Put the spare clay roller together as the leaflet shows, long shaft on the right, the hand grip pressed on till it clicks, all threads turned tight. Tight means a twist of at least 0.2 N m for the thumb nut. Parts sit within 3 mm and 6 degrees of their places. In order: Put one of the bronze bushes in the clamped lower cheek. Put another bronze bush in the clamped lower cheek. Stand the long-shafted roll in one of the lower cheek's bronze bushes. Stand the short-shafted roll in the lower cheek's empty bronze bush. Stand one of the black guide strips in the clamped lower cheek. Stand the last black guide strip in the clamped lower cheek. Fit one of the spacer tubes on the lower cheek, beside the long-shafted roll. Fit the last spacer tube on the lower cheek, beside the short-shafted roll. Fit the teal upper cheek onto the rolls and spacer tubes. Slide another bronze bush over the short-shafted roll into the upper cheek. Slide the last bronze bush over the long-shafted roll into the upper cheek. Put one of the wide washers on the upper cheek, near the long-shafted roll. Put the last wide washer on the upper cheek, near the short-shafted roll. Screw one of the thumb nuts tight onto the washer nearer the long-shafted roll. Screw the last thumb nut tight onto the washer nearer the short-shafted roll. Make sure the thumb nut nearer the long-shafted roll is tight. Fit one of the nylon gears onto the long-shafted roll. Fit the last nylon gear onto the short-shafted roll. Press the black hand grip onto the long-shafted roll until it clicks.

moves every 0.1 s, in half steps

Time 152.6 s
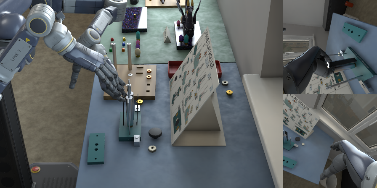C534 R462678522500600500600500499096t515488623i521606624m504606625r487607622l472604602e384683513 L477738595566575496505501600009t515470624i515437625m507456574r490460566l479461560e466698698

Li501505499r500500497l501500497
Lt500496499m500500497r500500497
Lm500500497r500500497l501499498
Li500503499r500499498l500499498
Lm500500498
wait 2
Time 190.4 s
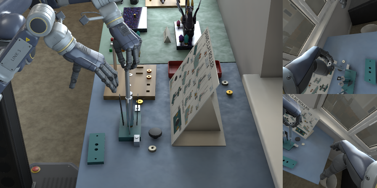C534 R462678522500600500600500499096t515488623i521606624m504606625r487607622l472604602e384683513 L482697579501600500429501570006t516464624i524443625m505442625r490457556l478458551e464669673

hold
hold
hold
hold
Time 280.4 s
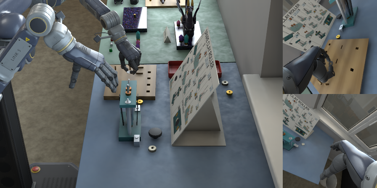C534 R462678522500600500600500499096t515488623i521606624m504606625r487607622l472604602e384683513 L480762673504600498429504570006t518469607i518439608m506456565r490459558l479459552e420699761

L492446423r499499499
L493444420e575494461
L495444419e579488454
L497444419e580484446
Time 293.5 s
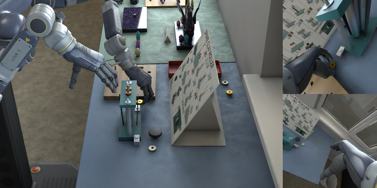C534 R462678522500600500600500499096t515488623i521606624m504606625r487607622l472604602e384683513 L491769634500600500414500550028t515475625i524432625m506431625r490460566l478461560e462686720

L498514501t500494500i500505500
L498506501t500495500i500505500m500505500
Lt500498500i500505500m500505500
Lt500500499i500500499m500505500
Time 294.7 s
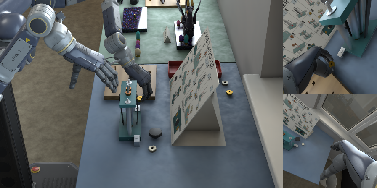C534 R462678522500600500600500499096t515488623i521606624m504606625r487607622l472604602e384683513 L491764634500600500414500550018t515470624i524436626m506437625r490460560l479460555e463684720

L488424500499494498500l500500498e497452502
L482406497500490500500t501487497r500499497l500499498e496442500
L468404489500488500500t501485496i498508498m500506498l500499498e497440488
L455408481500484500500t502484495i498509497m500507497l500499498e500444474
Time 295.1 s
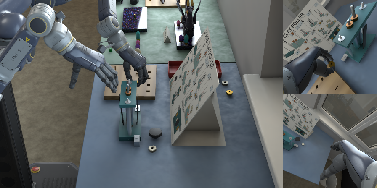C534 R462678522500600500600500499096t515488623i521606624m504606625r487607622l472604602e384683513 L485745632500600499410501543018t515470624i524436626m506437625r490459557l478459552e462672720

L455408473500482500500t502483495r500499499e501448464
L463406471500484500500l500499499e499446463
L471406476500486500500r500499499e496454467
L479412480500488500500e502484473
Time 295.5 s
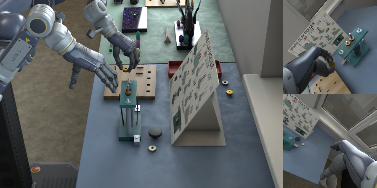C534 R462678522500600500600500499096t515488623i521606624m504606625r487607622l472604602e384683513 L478724626501600499405501532018t515469624i524436625m506437625r490458556l478458551e461660713

L485434488e504498483
L492460495501498502500
L496480500
hold
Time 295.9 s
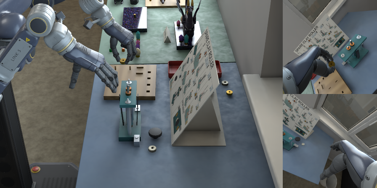C534 R462678522500600500600500499096t515488623i521606624m504606625r487607622l472604602e384683513 L477717624500600500405500530018t515469624i524436625m506437625r490458556l478458551e461659711

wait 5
L499500503
hold
hold
hold
B502501496
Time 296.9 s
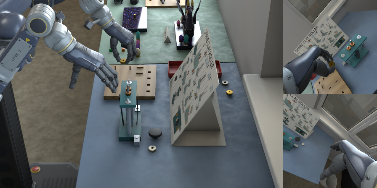C534 R462678522500600500600500499096t515488623i521606624m504606625r487607622l472604602e384683513 L477717624500600500405500530018t515469624i524436625m506437625r490458556l478458551e461659711

B509502485
B518503470
B527505456
L504502500 B534506444
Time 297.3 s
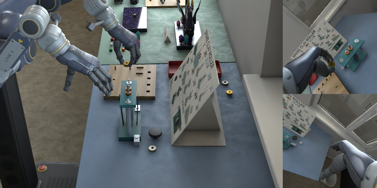C534 R458678516500600500600500491096t515488623i521606624m504606625r487607622l472604602e380683514 L482717617500600500408500538018t515469624i524436625m506437625r490458556l478458551e474659705

B539507436
B542507432
B542507432
B539506435
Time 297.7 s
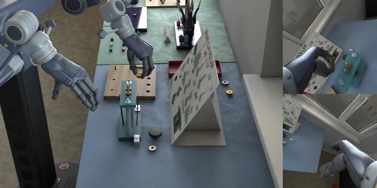C534 R450678504500600500596500471096t515488623i521606624m504606625r487607622l472604602e373683517 L494717597500600500417500556018t515469624i524436625m506437625r490458556l478458551e503659684

B534506443
B528505454
Lt501484494r499499500 B520504467
B510502482
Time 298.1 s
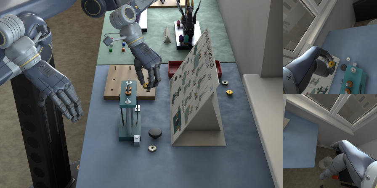C534 R442678495500600500590500457096t515488623i521606624m504606625r487607622l472604602e367683520 L499717581500600500426500568018t515469624i524436625m506437625r490458556l478458551e521659667

hold
hold
hold
hold
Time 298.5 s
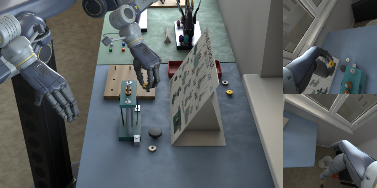C534 R440678495500600500590500456096t515488623i521606624m504606625r487607622l472604602e366683521 L498716581500600500427500568018t515469624i524436625m506437625r489457556l478458551e522659666

hold
hold
hold
hold
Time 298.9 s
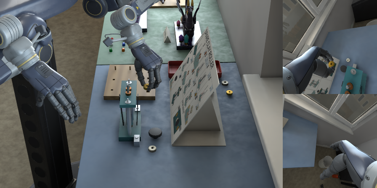C534 R441678495500600500590500456096t515488623i521606624m504606625r487607622l472604602e367683520 L499717581500600500427500568018t515469624i524436625m506437625r489457556l478458551e522659666

R498498504 L485500498500496500500
L470504493500492500500
L454514493499482498500
L441522496499472498500
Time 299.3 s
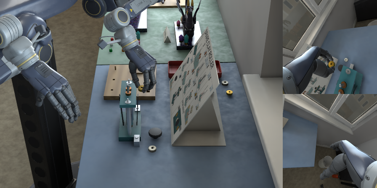C534 R441678495500600500590500456096t515488623i521606624m504606625r487607622l472604602e367683520 L493719579500600500422500563018t515469624i524436625m506437625r489457556l478458551e520659658

L442520501500474500500e474498431
L451514504500480500500e476496446
L471514506500488500500
L490516506
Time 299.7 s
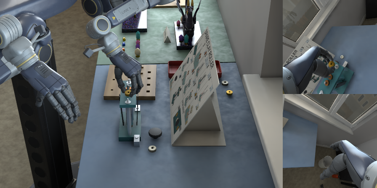C534 R441678495500600500590500456096t515488623i521606624m504606625r487607622l472604602e367683520 L482723579501600500413501550018t515469624i524437625m506437625r489457556l478458551e515659646

L499512506
hold
L498498501
hold
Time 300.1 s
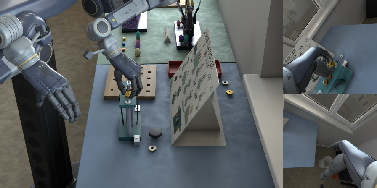C534 R441678495500600500590500456096t515488623i521606624m504606625r487607622l472604602e367683520 L482724579500600500413500550018t515469624i524437625m506437625r489457556l478458551e515660646

hold
Lt500484496
hold
hold
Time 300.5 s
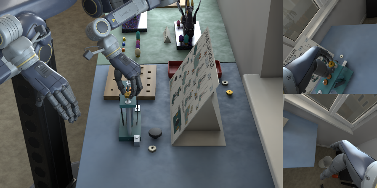C534 R441678495500600500590500456096t515488623i521606624m504606625r487607622l472604602e367683520 L482724579500600500413500550018t514470624i524437625m506437625r489457556l478458551e515660646

L499500503
L497504502
L497508502
L498506504
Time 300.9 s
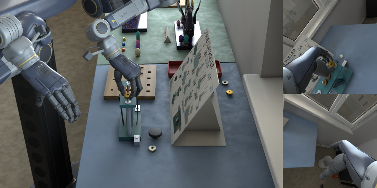C534 R441678495500600500590500456096t515488623i521606624m504606625r487607622l472604602e367683520 L482725579500600500413500550018t514470624i524437625m506437625r489457556l478458551e515660645

L499506503
L499506503t502484495
L499506503
L499508503
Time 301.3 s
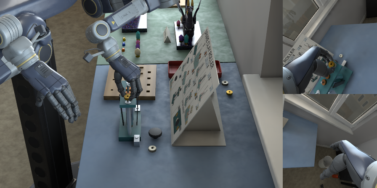C534 R441678495500600500590500456096t515488623i521606624m504606625r487607622l472604602e367683520 L482727579500600500413500550018t514470624i524437625m506437625r489457556l478458551e515661645

L499508503
L499508503
hold
hold
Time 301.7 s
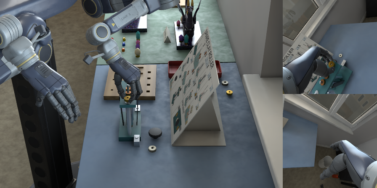C534 R441678495500600500590500456096t515488623i521606624m504606625r487607622l472604602e367683520 L482728579500600500413500550018t515470624i524437625m506437625r489457556l478458551e515662645

hold
hold
L499498503500508500500
L502498503500520500500
L502498503500550500500t502486496i499507498m500505498e522498552
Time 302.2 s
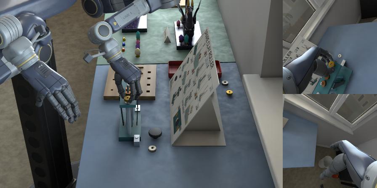C534 R441678495500600500590500456096t515488623i521606624m504606625r487607622l472604602e367683520 L482728579500600500420500560018t515470624i524437625m506437625r489457556l478458551e517662647

L499498503500580500500t501488496
L500498504500596500500t501489497i499506498m500503499e535516596
L499498503498596501500
L499498503498588501500t500488497i499507498m500504499e518516576
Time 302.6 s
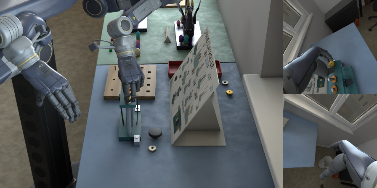C534 R441678495500600500590500456096t515488623i521606624m504606625r487607622l472604602e367683520 L482728580500600501476499597018t517470624i524436625m506437625r489457556l478458551e524665665

L499498503498580501500t499487496i499508498m500505498
L499498503498576501500t499486496i499509498e511534538
L499498503498576501500t499487497
L498498501498576501500t500488497i499508498e511590503
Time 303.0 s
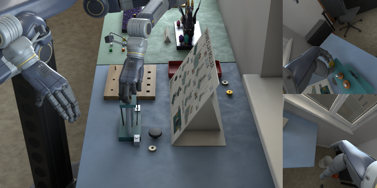C534 R441678495500600500590500456096t515488623i521606624m504606625r487607622l472604602e367683520 L482728579500600500533500594018t516470624i524436626m506437625r489457556l478458551e526672674

L499498503498582501500t500490497i499507498m500504498e504610479
L499498503500592500500t500492498i499505499m500503499
L499500503499598498500t499494498m500503499
L499498503499598498500m500503499e483520423
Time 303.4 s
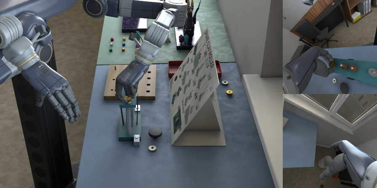C534 R441678495500600500590500456096t515488623i521606624m504606625r487607622l472604602e367683520 L482728579500600500586500552019t515470624i524436626m506436625r489457556l478458551e525690665

L499498503500596500500t499495499i499505499r500500501l501501501
L499500503500598500500t500495499i499504499m500502499e472482409
L499500503499598498500t500498500i500502500m500501500
L501498502499590498500t501500500i500499500m500499500r500500499l500499499e463476420
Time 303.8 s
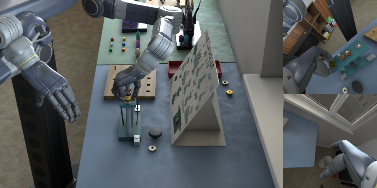C534 R441678495500600500590500456096t515488623i521606624m504606625r487607622l472604602e367683520 L482728579500600500598500481020t516471625i524436626m506436625r490457557l478459552e519688647

L500498504500526500500t500501500i500498500m500498500
L500500504499444498500t499503500i500497500m500497500
L501500506499400498500i500497500m500497500e539508591
L501498506500390500500
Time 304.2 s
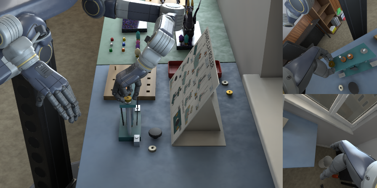C534 R441678495500600500590500456096t515488623i521606624m504606625r487607622l472604602e367683520 L483728580501600501598499522026t515474625i524432626m506433625r490457556l478458551e522688653

L498498504500392500500i500498500r500500503l500500502e526490592
L497500502498394501500
L497498502498402501500l500501501e510444566
L497498502498412501500i500500499r500502503l501503503
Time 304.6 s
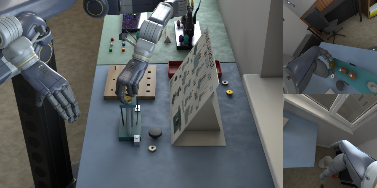C534 R441678495500600500590500456096t515488623i521606624m504606625r487607622l472604602e367683520 L482728579500600501555499583028t515474625i524431626m506432625r490458559l478458553e526682671

L499500503498420501500i500501499r500502504l501501503
L498500504498424501500r500500503l501502505e490422506
L498498504500426500500r500499503l501501504e488436488
L498498504500426500500r500500502e494488471
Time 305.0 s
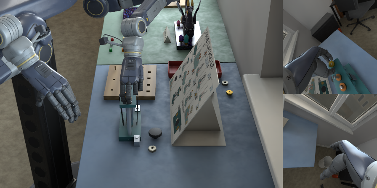C534 R441678495500600500590500456096t515488623i521606624m504606625r487607622l472604602e367683520 L482728580500600500501500600027t515474625i524432625m506432625r490459563l479461558e525667673

L498500501500416500500r500500502l500500502e501540448
L498498501500404500500e494536422
L500498500500396500500r500501501
L498498501500392500500t500497500i499501500m500502500r500501501e461486388
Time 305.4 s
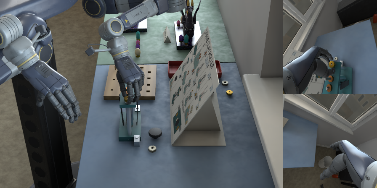C534 R441678495500600500590500456096t515488623i521606624m504606625r487607622l472604602e367683520 L482728579499600500435500576027t515474625i524432625m506432625r490459565l478461559e523671658

L498500501501390497500t500495500i499505500m500505500r500501501
L499500503502392499500i500505500e443488396
L499500503502454499500t501497499i500499500m500500499
L500498504502544499500t501492498i500500499m500502499r500500499l501500499e519490538
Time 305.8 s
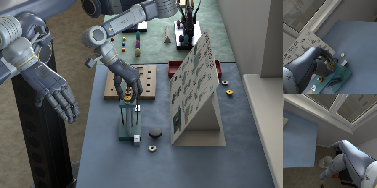C534 R441678495500600500590500456096t515488623i521606624m504606625r487607622l472604602e367683520 L482728579500600500407500538022t514472625i524435625m506435625r490460566l478461560e514669640

L501500506501596502500t502488496i499503499m500504498r500500497l501500497e543494589
L502500508500608500500t501487496i499505499m500506498
L501498506500604500500t499486496i499505499m500506498r500500497l501500497e540522607
L502498503500594500500t497485495i499506498m500507497r500500497l501500497
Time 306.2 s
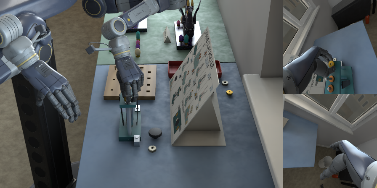C534 R441678495500600500590500456096t515488623i521606624m504606625r487607622l472604602e367683520 L482728580500600501461499592019t518469624i523435625m506436625r490460562l479461556e523670660

L501498502500588500500t496485495i499507498e519524577
L501498502498584501500r500500497l500500498
L504498502498580501500l500500498
L503498501498580501500r500499497
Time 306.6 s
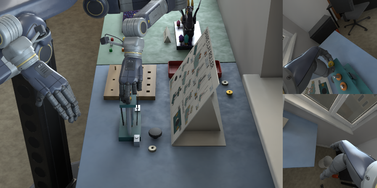C534 R441678495500600500590500456096t515488623i521606624m504606625r487607622l472604602e367683520 L482729580501600500522499598018t517469624i523436625m506435625r490460559l479461553e526677673

L503498501499580503500
L502496499499582503500t497486496l500499499e496582474
L502498499500590500500e490582452
L502498499500598500500t496486495r500499499l500499499
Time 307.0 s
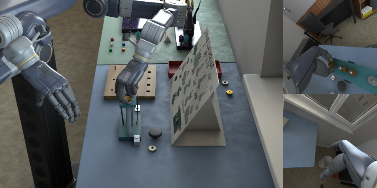C534 R441678495500600500590500456096t515488623i521606624m504606625r487607622l472604602e367683520 L482729580501600500576499565018t516469624i523436625m506435625r490459557l479460552e526692668

L502498499501606502500
L500498500499610503500i499506498e475488405
L500498500499610503500t498494498i500503499m500504499e469468404
L499498498500610500500t501500500i500499500m500501500
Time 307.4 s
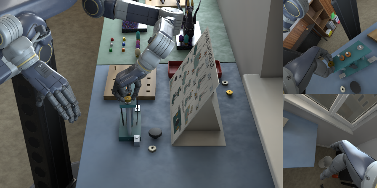C534 R441678495500600500590500456096t515488623i521606624m504606625r487607622l472604602e367683520 L483729580500600500599500489019t516469624i524435625m506434625r490459557l478460552e520691649

L497496499501584502500t501502500i500498500m500499500r500501500
L498496501501538502500t500502500i500498500m500498500
hold
L499498506500502500500m500499500
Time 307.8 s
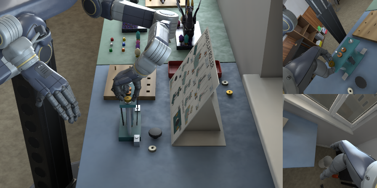C534 R441678495500600500590500456096t515488623i521606624m504606625r487607622l472604602e367683520 L483728579500600500593500462024t516471624i524433625m506433625r490459557l478460552e515689639

hold
Lt499502500r500501502l500501502
hold
hold
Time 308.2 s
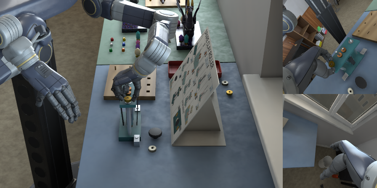C534 R441678495500600500590500456096t515488623i521606624m504606625r487607622l472604602e367683520 L482728579500600500592500462025t516473624i524433625m506433625r491460559l478461553e515689639

Lr500499504l500500502
L498498504t500501500r500500504l500499504
Ll500500504
Lr500500502l500500503
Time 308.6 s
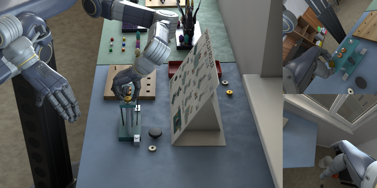C534 R441678495500600500590500456096t515488623i521606624m504606625r487607622l472604602e367683520 L482728579500600500592500462026t516474624i524433625m506433625r491460563l478460557e515689639

Lr500500502
L499500503500490500500l501500501e505494509
L499500503500448500500r499500502l501501502e524504544
L499500503500408500500l501500501
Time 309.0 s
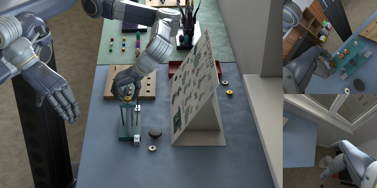C534 R441678495500600500590500456096t515488623i521606624m504606625r487607622l472604602e367683520 L482729579500600501599500487026t516474624i524433625m506433625r490460565l479461559e518689643

L500500504498394501500l500500501e539522598
L500498504498390501500
L498498504500392500500e525492590
L497498502500396500500
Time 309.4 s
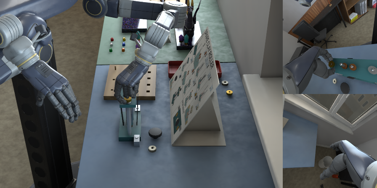C534 R441678495500600500590500456096t515488623i521606624m504606625r487607622l472604602e367683520 L482729579501600501577499564026t516474624i524433625m506433625r490460566l478461560e525691664

L497498502498406501500e513450563
L498498504498414501500
L498498504500418500500
L498498504498422501500e496456498
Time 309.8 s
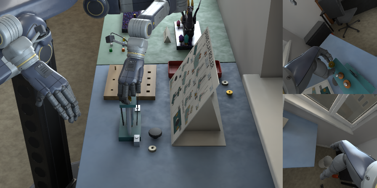C534 R441678495500600500590500456096t515488623i521606624m504606625r487607622l472604602e367683520 L482728579501600500523499597026t516474624i524433625m506433625r490460566l478461560e527679673

L499500503498424501500e497480483
L499500503500420500500
L498500501500414500500
L498498501500408500500
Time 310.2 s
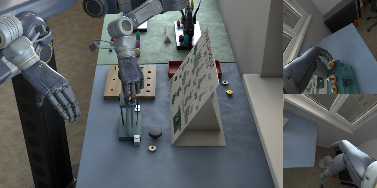C534 R441678495500600500590500456096t515488623i521606624m504606625r487607622l472604602e367683520 L482729580500600500462500593026t516474624i524433625m506433625r490460566l478461560e525673666

L498498501500400500500e469476399
L500498500500392500500t499498500i500503500m500504500
L498498501502390499500t499497500e448486389
L498500504502404499500i500503500m500504500e450486411
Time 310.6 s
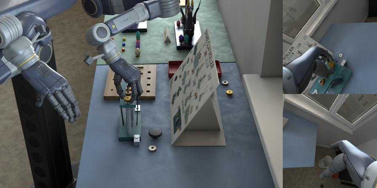C534 R441678495500600500590500456096t515488623i521606624m504606625r487607622l472604602e367683520 L482728579500600500408500539022t515472624i524435625m506435625r490460566l478461560e517670644

L499498503502480499500t500497500i500502500m500499500
L499500503500564500500t501498500i499500500m500502499e530494557
L501500506500602500500t502492498i499503499m500505498r500499498l501500498e549496599
L500498507500608500500t501485496i499505498m499509497r500500497
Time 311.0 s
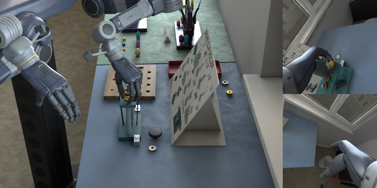C534 R441678495500600500590500456096t515488623i521606624m504606625r487607622l472604602e367683520 L482729579500600500433500574020t517471624i523436625m507436625r490460564l479461559e520668651

L498498504500602500500t499485495i499507498l501500497e534518601
L499498503500594500500t498486496i499508498m500508497r500500497
L499498503501588502500i499508498m500508497r500500497l501500497
L501498502499582503500t497486496r500500497e513536551
